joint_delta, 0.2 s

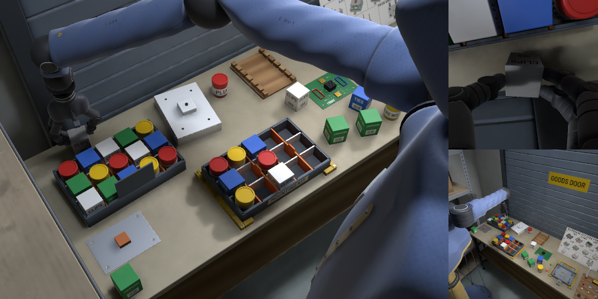R joints 84 12 -114 49 -64 6 75, 1009 -154 73, 9 -5 -99, 56 83 0, 50, tips 0 -36 176, 15 36 177, -15 36 178. Torso joints 913. Base. Camera 125 452 1268, 32 -52 -79, -85 -52 0

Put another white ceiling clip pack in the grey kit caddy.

R510507506514490498503485t500509498i500493499m500492499 B500500500
